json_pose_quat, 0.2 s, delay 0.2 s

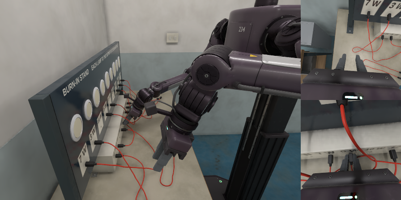R 618 -152 59, 58 0 -81, 0 -100 0, 12. L 466 346 258, 41 0 -91, 0 -100 0, 30. Base. Camera 495 670 596, -3 -90 -43, -100 3 -1
{"right": {"position": [0.618, -0.152, 0.059], "rotation": [0.001, -0.952, 0.001, -0.307], "gripper": 0.012}, "left": {"position": [0.466, 0.346, 0.258], "rotation": [0.000, 0.978, 0.000, 0.209], "gripper": 0.030}, "base": [0.000, 0.000, 0.000]}

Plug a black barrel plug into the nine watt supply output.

{"right": {"gripper": 0.029}}
